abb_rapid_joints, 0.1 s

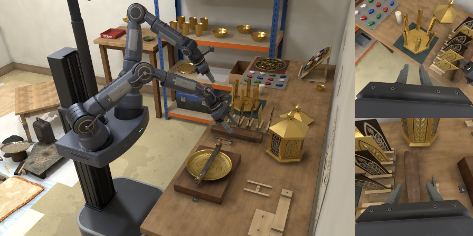R joints -57 83 -35 53 -14 35 -122, 624 204 55, 64 0 -77, 1 -100 0, 64. L joints 61 3 43 115 -49 32 -138, 439 420 186, 46 26 -85, 50 -87 0, 29. Torso joints 494. Base. Camera 993 -1070 971, -39 74 -54, 90 43 -6
T_ROB_R: MoveAbsJ [-56.6,82.6,-34.7,52.9,-13.9,35.3,-122.1], vmax, fine, tool0;
T_ROB_R: g_MoveTo 64.3;
T_ROB_L: MoveAbsJ [61.0,3.0,43.2,114.6,-49.0,31.9,-138.4], vmax, fine, tool0;
T_ROB_L: g_MoveTo 28.7;
Set_torso [493.6];
Set_base [0.0,0.0,0.0];

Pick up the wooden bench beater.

T_ROB_R: MoveAbsJ [-56.3,84.7,-34.9,52.8,-14.2,33.7,-120.7], vmax, fine, tool0;
